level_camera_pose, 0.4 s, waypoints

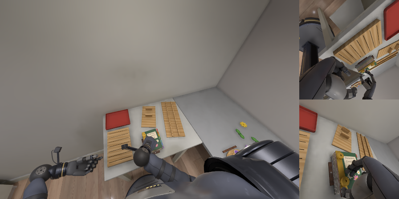R -13 688 214, 1 100 0, 33 0 94, 36, tips 15 21 125, 24 73 126, 6 72 126, -10 40 66, -21 39 59. L -283 620 137, 93 -17 31, -16 -98 -6, 19, tips 15 -23 124, 15 -71 125, 7 -43 74, -10 -40 66, -21 -39 59. Base. Camera 771, 0 74 68, 100 0 0
R497672304501600500533500594036t500500500i500500500m500500500r500500500l500500500 L429655284593483531484402494019t500500500i500500500m500500500r500500500l500500500 B500500500

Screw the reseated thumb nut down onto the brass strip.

R497671304500600500460500592037t499500500l501500500 L429655284593483531484401494019
